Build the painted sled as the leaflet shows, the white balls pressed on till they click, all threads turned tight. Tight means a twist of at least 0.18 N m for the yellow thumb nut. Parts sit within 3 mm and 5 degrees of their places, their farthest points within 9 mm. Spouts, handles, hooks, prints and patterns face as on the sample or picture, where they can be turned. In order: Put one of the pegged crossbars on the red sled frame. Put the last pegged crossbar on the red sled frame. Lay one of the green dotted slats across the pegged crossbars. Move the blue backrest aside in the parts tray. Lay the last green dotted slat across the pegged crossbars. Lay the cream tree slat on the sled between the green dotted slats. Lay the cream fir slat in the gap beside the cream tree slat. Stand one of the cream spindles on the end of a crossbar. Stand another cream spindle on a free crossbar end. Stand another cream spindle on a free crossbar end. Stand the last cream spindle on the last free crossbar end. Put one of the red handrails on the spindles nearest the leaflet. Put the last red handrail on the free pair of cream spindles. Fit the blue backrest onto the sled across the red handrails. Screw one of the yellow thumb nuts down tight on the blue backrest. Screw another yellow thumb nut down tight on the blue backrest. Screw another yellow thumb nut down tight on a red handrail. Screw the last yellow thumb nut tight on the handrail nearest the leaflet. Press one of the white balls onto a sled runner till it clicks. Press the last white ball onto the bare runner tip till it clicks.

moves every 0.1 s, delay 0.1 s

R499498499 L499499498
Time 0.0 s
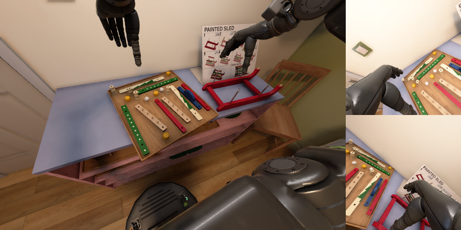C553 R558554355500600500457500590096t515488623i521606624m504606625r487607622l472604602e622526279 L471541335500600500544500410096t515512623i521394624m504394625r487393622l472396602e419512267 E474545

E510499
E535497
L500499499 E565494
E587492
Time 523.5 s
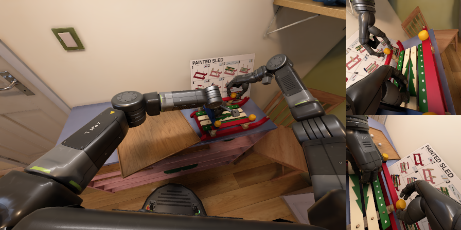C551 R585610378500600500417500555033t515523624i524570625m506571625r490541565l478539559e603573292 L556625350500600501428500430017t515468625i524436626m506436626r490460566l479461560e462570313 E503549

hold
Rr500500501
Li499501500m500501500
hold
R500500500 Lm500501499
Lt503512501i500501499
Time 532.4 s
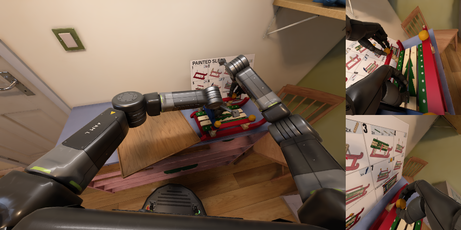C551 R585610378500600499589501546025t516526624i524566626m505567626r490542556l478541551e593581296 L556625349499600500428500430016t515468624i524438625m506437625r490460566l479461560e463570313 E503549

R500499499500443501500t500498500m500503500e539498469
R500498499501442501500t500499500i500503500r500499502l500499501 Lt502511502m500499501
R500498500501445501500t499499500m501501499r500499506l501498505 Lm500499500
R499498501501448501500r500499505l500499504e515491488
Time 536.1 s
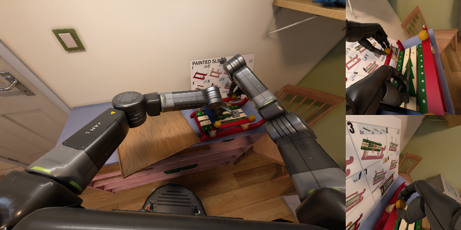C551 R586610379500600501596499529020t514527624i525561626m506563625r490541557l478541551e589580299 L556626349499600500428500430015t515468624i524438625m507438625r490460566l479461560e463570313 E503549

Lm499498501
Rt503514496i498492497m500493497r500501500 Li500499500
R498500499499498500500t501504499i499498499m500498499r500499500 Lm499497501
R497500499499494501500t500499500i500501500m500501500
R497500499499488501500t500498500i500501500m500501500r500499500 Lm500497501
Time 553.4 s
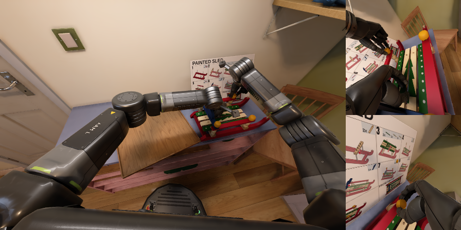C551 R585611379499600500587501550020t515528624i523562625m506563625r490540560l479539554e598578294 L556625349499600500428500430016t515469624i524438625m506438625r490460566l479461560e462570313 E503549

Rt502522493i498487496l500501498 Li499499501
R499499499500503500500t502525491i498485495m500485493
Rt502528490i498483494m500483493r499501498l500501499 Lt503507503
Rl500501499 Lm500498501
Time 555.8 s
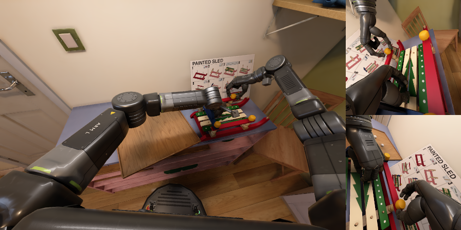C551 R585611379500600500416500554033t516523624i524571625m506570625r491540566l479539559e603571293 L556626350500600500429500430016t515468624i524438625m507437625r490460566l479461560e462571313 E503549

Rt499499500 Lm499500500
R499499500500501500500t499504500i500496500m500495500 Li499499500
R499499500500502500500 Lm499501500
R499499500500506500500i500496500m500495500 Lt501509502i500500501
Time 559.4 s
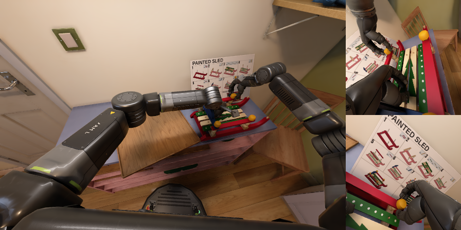C551 R585611378500600499475501597033t515523625i524570626m507571626r490539564l479539558e613574282 L556625350500600500428500430016t515468624i524437626m506438625r490460566l479461560e462570313 E503549

R499499501500453500500l500500501 Lt502508501i500499500
R499500501500452500500 Lm499500500
R499500501501464500500
R499499500501482500500
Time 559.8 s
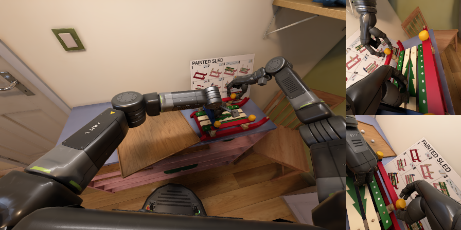C551 R585611379500600499421501561033t515523624i524570626m507571626r490540566l479539560e607572289 L556625349500600500428500430016t514469624i524438625m506438625r490460566l479461560e462570313 E503549

R500499499 Lt502507502
hold
hold
R499500500500501500500t500504500i500496500m500496500 Li500499501m501499500
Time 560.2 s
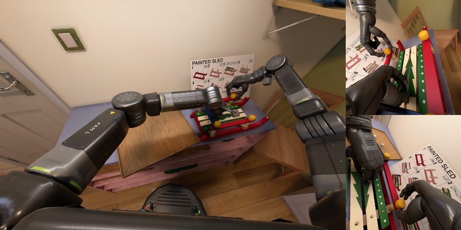C551 R585611378500600500416500554033t515523624i524570626m507571626r490540566l479539560e604571293 L556625349500600500428500430016t515469624i524437625m506438625r490460566l479461560e462570313 E503549

R499500500500503500500t500505500i500494500m500494500 Lt502507502
R499500500500507500500t500505500i500494500
R499499501500513500500t501500500i500494500m500494500
R500500501500527500500t501499500i500494500m500494500
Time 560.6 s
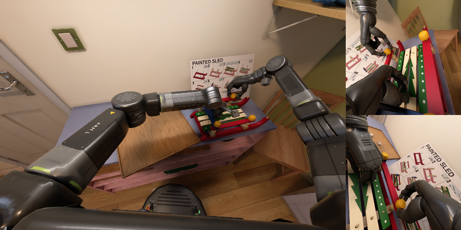C551 R585611378500600500420500560025t514525625i524565626m507565626r490540566l479539560e605571291 L556625349500600500428500430016t514469624i524438626m507437625r490460566l479461560e462570313 E503549

R500500500500540500500i500499500m500494500
R500500499500546500500t501507499i499496499m500498499
R500500499499548500500t502519495i498491497m499493496r500500498l500500498e510506486
R500500500499548500500t503529491i498485495m499486493r500500497l501500497
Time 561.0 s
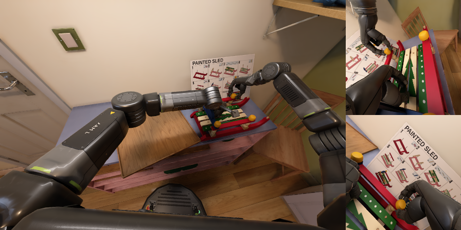C551 R585611379500600500464501593023t514525625i524563626m507564626r490540566l479539560e612574283 L556625349500600500428500430016t514468624i524438626m507437625r490460566l479461560e462571313 E503549

R499500500500549500500t504531488i497483493m499483491
R499500500500550499500i497482493m499482492r500500497l501501497
R499500500500550499500t504530489r500500497
R499500500499551500500l500500498
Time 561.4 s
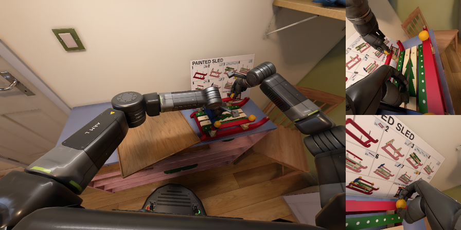C551 R585611379500600500533500595020t514528624i524562626m506564626r490540562l479540556e611576284 L556625349500600500428500430016t514468624i524438626m507437625r490460566l479461560e462571313 E503549

R499500500499550500500r500500497l500500498e471498527
R499500500499551500500 Li501499500
R499500500499549499500t505530489r500501497l500501498 Lt503507501
R498500499499534499500
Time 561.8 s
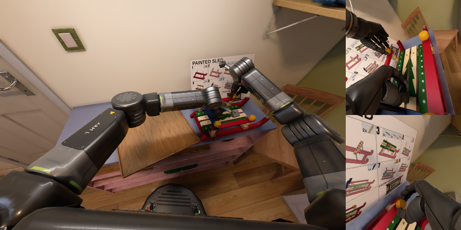C551 R585611379499600500587501550020t514528624i524561626m506563626r490540559l479540554e599576294 L556625349500600500428500430016t515468624i524438626m507437625r490460566l479461560e462571313 E503549

R498500499499515499500 Li500499500
Rr499501498l500501498
Lt502506502m499500500
hold
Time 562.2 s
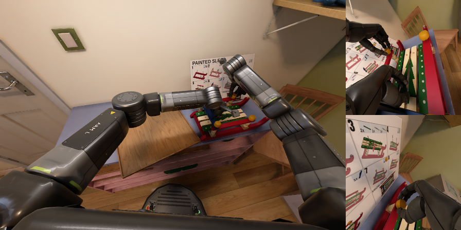C551 R585611379500600500595500530020t514528624i524561626m506563626r490541557l479541552e592576299 L556625349500600500428500430017t515469624i524438625m507437625r490460566l479461560e462570313 E503549

Rt503519495i498489497m500489496 Lt503505502
R498500499499498501500t500503499i500498499m500498499r500500501l500500501
R498500500499494501500t500499500i500501500m500501500
R498501500500487500500t500498500i500501500m500501500e513499492
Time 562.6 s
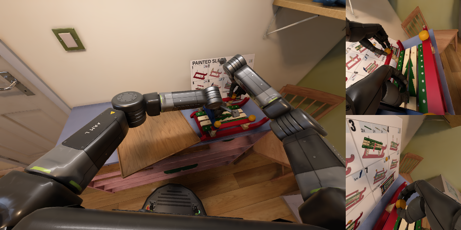C551 R585611378499600500595501532022t514527624i525563626m506565626r490541557l478541551e592576299 L556625349500600500428500430016t515468624i524437625m506437625r490460566l479461560e462570313 E503549

R498500500500476500500t500498500i499501500m500501500
R499500500500460500500t500497500i499502500m500502500
R500500500500447501500t500494500i499508499m500506499r500500502l500500501
R500500500500443501500t501497500r500500504l501498505
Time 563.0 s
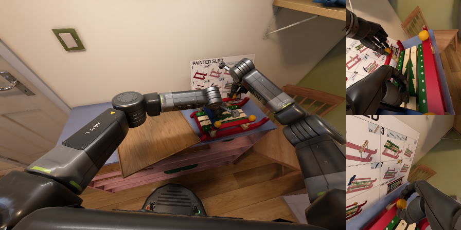C551 R585611379500600500572500569027t514525624i524565626m506567626r490541557l478541552e600576293 L556625349500600500428500430016t515468624i524437625m506437625r490460566l479461560e462570313 E503549

R500499500500444500500t501499500i500505499m500503499r500499503e529495474
R499498500501447500500i500501500r500498504l500499502 Li499500500
R500498501501449501500m500499500r500498503l500500502e515490488
R500499501500452501500t500501500r500499503 Lt502507501
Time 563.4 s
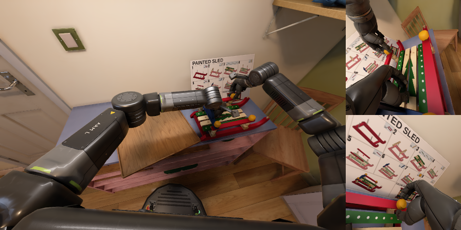C551 R585611378500600499502501600034t515522624i524571625m506572625r490540562l478540556e612575283 L556625349500600500428500430016t515468624i524437625m506437625r490460566l479461560e462570313 E503549

R501499501500453501500i500499500 Lt502507502i500501501
R500499501501453501500r500500502l500500502
R500499501501452500500r500501502
R499499501501455500500l501500501
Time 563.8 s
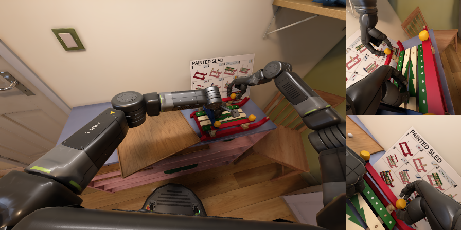C551 R585611378500600499439501579033t515523624i524570625m506571625r490539565l478540558e611573285 L556625350500600500428500430016t515469624i523438626m506437625r490460566l479461560e462570313 E503549

R498499501500471500500
R499500501500488500500l501499501
Lt502507501i500500499
hold
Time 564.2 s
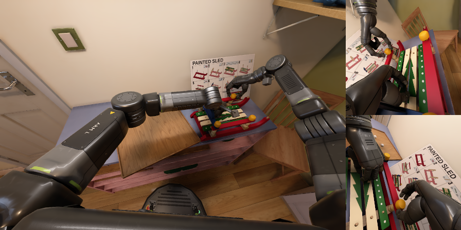C551 R585611378500600500416500554033t515523624i524570625m506571625r490540566l479539560e604570293 L556625349501600500428501430016t515468624i523438626m506437625r490460566l479461560e462571313 E503549

Li501499499
Rt500505500i500495500m500495500
R499499500500502500500
R499499500500505500500i500495500m500495500
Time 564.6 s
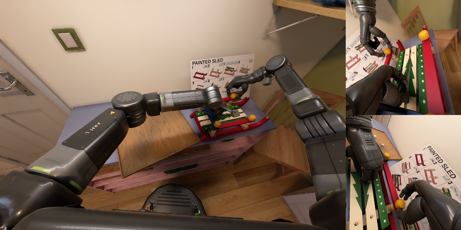C551 R585611379500600500416500554029t515524624i524568625m506569626r490540566l479539560e604570293 L556625349499600500428499430016t515469624i524438625m506437625r490460566l479461560e462570313 E503549

R499499500500510500500t500499500i500495500m500495500
R499500500500520499500i500495500m500495500 Li499500501m501501501
R499500500500534499500i500495500m500495500
R500500499500543500500i499501500
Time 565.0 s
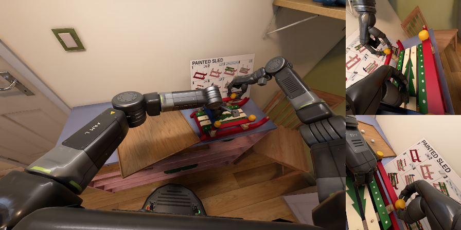C551 R585611379501600499430501571024t514523625i524563626m506563626r490540566l479539560e607572289 L556625349499600500428499430016t515469624i524438625m506438625r490460566l479461560e462570313 E503549

R500500499500545501500t502512497i499495498m500495497r500500499l500500499 Lt503506502
R500500499500547500500t503524493i498490496m500490495r500500497l500500497 Lm500499501
R499500500500548500500t504532488i497484494m499485492l501500497
R499500500500550500500t503530489r500500497
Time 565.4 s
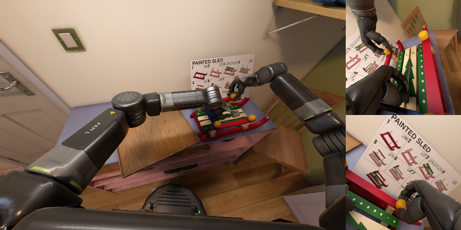C551 R585611378501600499487501599020t515527624i524562625m506563625r490540564l479539558e614573282 L556625349500600500428500430015t514468624i524438626m507439625r490460566l479461560e462570313 E503549

R499499501500550500500m499484493r500500497l501501497 Lm500498501
R499499501499551500500t503528490i498484494
R499499500499551500500r500500497 Li500500499
R499500500499551500500r500500497l500500498
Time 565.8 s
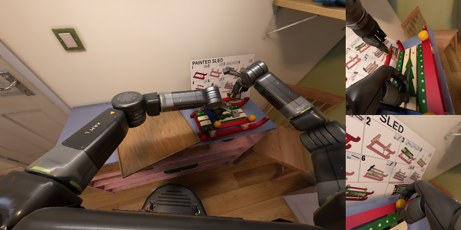C551 R585611379499600500555501584019t514528624i524562625m505562625r490540561l479540555e609575287 L556625349500600500428500430015t514468624i524438626m506438625r490460566l479461560e462570313 E503549

R499500500499551500500e462497530
R498499500499545500500r500501497l500500498 Lt504507502
R498499500499527499500 Lm500498500
Li500500501
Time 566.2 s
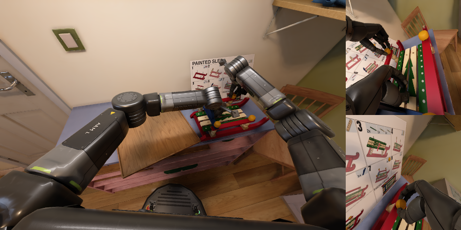C551 R586611379499600501594501533019t514528624i524562625m505563626r490540558l479540553e595575297 L556626349500600500428500430015t515468624i524438625m507438625r490460566l479461560e462571313 E503549

Rm500484492r500501499l500501499
Rt504524492i497487495m500486493 Lt503508502
Rt503518495i498490497m500489495
R498499500500499500500t501508498i499495499m500495498 Lm500501500
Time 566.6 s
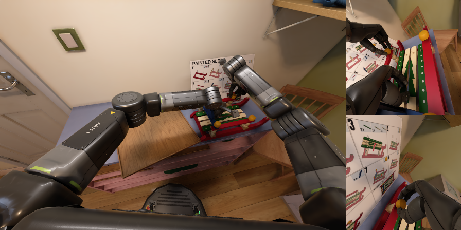C551 R586611379500600500595500530019t514528624i524562625m505563626r490541557l478541552e593575299 L556626350500600500428500430016t515468624i524438625m507437625r490460566l479461560e462570313 E503549

R498499500500497500500t499500500i501500500m499500500r500499500l500499501
R498500500499491500500t500499500i500501500m500501500 Li500499500
R498500500499484500500t500499500i500501500m500501500
R499500500500470501500t500498500i500501500m500501500
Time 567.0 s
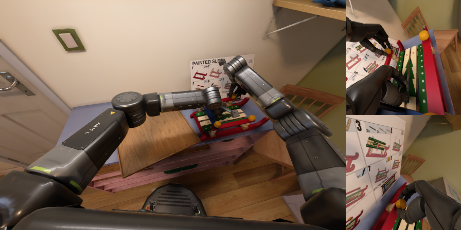C551 R585611379500600500592500538023t514526624i525564626m505565626r491540557l478540552e594575298 L556626350500600500428500430016t515468624i523438625m507437625r490460566l479461560e462571313 E503549

R499500500500455501500t500496499i500503499m500503499 Li500499500
R500500500500445500500t500496500i500506499m501506499r500499502l500500502e539497469
R500499500500442500500t501498500i499505500m501507499r500501505l501500503
R500499500500444501500m501503500r500500505 Li501499500
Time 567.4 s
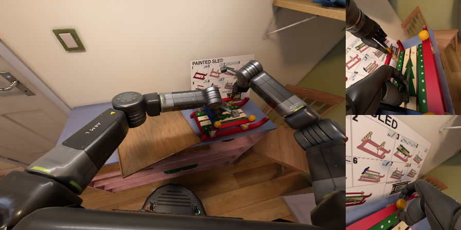C551 R585611379500600499550501587031t514523624i525568625m505569625r491540558l478540553e606575289 L556626350500600500428500430016t515468624i523438625m507437625r490460566l479461560e462571313 E503549

R499499500501448501500r500499504e519492483
R500499501501452501500r500499503l500500502
R501499501500453500500 Lt502508502
R500499501500454501500r500500502 Lt502509502i499500500
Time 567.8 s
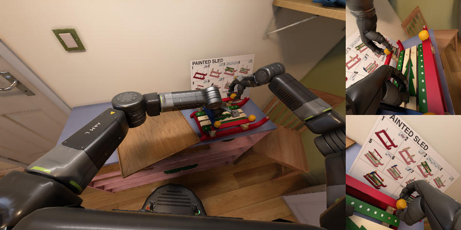C551 R585611378501600499479501598033t515523624i524570625m506571625r491539563l479540556e614572282 L556625350500600500428500430016t515468624i524437625m507437625r490460566l479461560e462570313 E503549

R499500501500453501500l500500502 Li499501500
R500500501501452500500r499500502 Lm499500500
R499499501501460500500r499501501l500500502
R499499500501478500500
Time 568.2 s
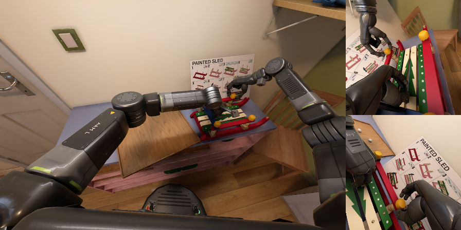C551 R585611379500600500423500564033t515523624i524570625m506571625r490539565l478540558e608571288 L556625349500600500428500430015t515468624i524438625m506438625r490460566l479461560e462570313 E503549

R499500500
Rl501499501 Lm501500500
hold
Rt500501501i500497500m500498500
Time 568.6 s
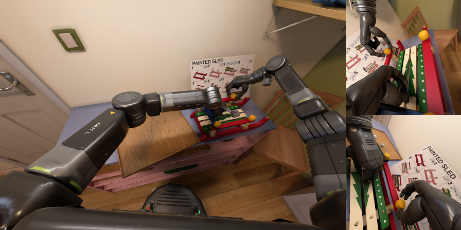C551 R585611379500600500416500554033t515523624i524570625m506571625r490540566l479539560e604570292 L556625349500600500428500430015t515468624i524438625m506438625r490460566l479461560e462570313 E503549

R500499500499501500500t500504501i500495500m500495500
R500499500499502500500i500495500 Lt502510502
R499499500500507500500t500506500i500495500m500495500
R499500501500513500500t500501500i500495500m500495500 Li500499501
R500500500500525499500i500494500m500495500
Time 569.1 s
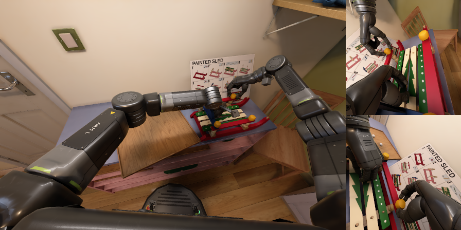C551 R585611378500600500418500558025t514525625i524565626m506566625r490540566l479539560e605571291 L556626349500600500428500430015t515468624i523438625m507438625r490460566l479461560e462570313 E503549

R499500500500538499500i500500499m500495500
R499500500500545500500t501507499i499497499m500498499 Li501499500
R500501500500546501500t503519495i498492497m500493497r500500498l500501498
R499501500500546500500t504530490i498485496m500488494r500500497l500500497
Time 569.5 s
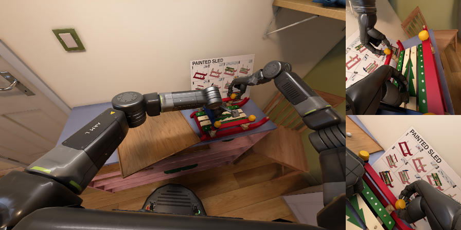C551 R585611379501600499454501589023t514525625i524563625m506563626r490540566l479539560e612573284 L556626349500600500428500430015t515468624i524438626m507438625r490460566l479461560e462571313 E503549

R499500500500547500500t505533487i497483494m499485493l501500497
R498500500500548500500r500500497l501500497 Li499500500
R498501501500550500500i497483494m499484493r500500497
R499501501499551500500l500500498
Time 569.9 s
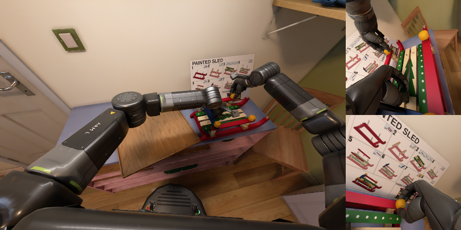C551 R585611378500600500518500598019t513528624i524563626m505563625r490540563l479539557e613573283 L556626350500600500428500430016t515468624i524437626m507438625r490460566l479461560e462571313 E503549

R499501501499551500500r500500497l500500498
R498501501499551500500e466499529 Lt503510502
R498501501499550500500m500485493r500501497l500501498
R498500500499540499500 Lm499500501
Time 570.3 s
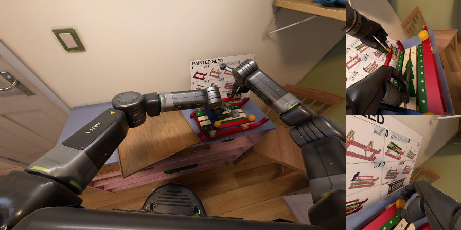C551 R585611379499600501579500562019t512528624i525562626m505562625r490540559l479539554e602575293 L556625350500600500428500430016t514468624i524438626m507438625r490460566l479461560e462571313 E503549

R498500500499521499500
Rt508531488r500501499l500501498
Lt503510502
Lm500499500
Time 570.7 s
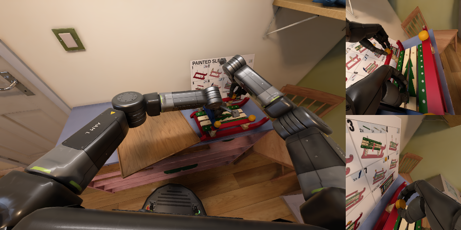C551 R586611378500600501596500530019t512528624i525562626m506562625r490541557l478541552e593574299 L556625349500600500428500430015t514468624i523438626m506438625r490460566l479461560e462570313 E503549

R498501501499499501500t506524492i497487495m500488495r500501499
R498501501499498501500t502508498i499495498m500496498r499500500 Li501500499
R498500501499496500500t500499500i500501500m500501500r500499500l500500501 Lt504510502m501498500
R498500501500489500500t500499500i500501500m500501500r500499501
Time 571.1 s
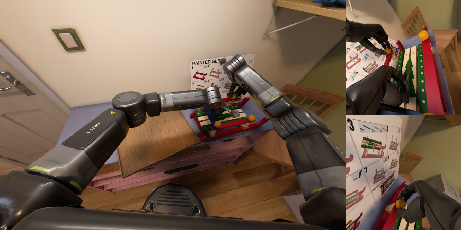C551 R585611379500600500595500531020t513528624i525562626m506563625r490542557l478541551e593574299 L556625350500600500428500430016t514468624i524438625m506438625r490460566l479461560e462570313 E503549

R498501501500480500500t500499500i500502500m500502500 Li500500501
R499501500500465501500t500498500i500502500m500502500 Lm500499501
R499500500499451501500t501495500i500506500m500505500r500500501l500499501e537499472
R499499500500443500500t502495500i499507500m500506500r500500504l500500503 Lm500500501
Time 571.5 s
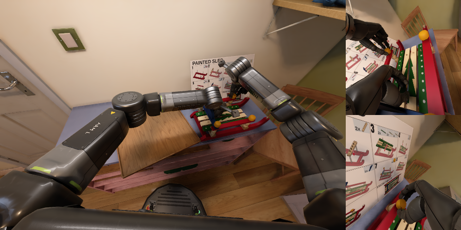C551 R585611379500600500582500557025t512526624i525565626m506566626r490541557l478541552e600575294 L556625349499600500428500430016t515468624i524438626m507437625r490460566l479461560e463570313 E503549

R499499500500443500500t502498500i499505500m500504500r500499504l501498505
R500499500500446501500r500498504l501500503e523494477 Li499499500
R500499500501449501500t501502500r500500505l500500503
R500499500501452501500i500499500l500500502e509493493
